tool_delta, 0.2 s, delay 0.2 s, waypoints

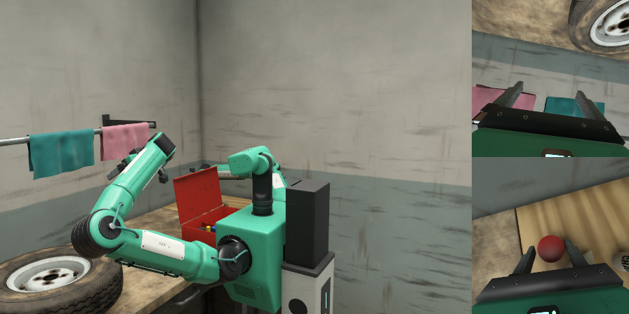R -270 601 2042, -44 83 34, 61 0 80, 63. L -392 272 1252, -73 50 46, -53 1 -85, 110. Base. Camera 656, 0 17 98, 100 2 0

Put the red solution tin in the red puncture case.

R500500500500500501494 L500499500 B500500500
